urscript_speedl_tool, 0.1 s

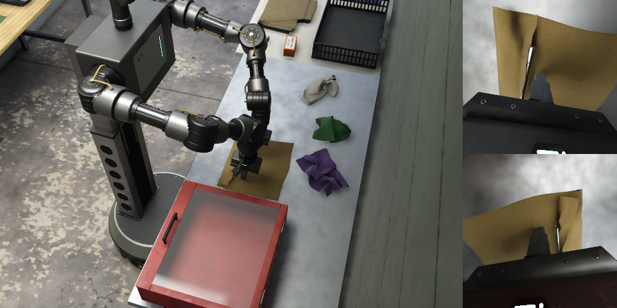R 10 1515 1142, -12 99 4, -95 -13 30, 0. L 52 1511 1278, -12 99 4, 94 13 -31, 0. Base. Camera 1545, -2 77 64, 100 3 0

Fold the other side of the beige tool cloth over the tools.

speedl(in_tool([0.006, -0.040, -0.012, 0.10, 0.01, -0.01]), a=5) # right
rq_move(255) # right
speedl(in_tool([-0.002, 0.042, -0.024, 0.00, 0.00, 0.00]), a=5) # left
rq_move(255) # left
set_base([0.000, 0.000, 0.00])
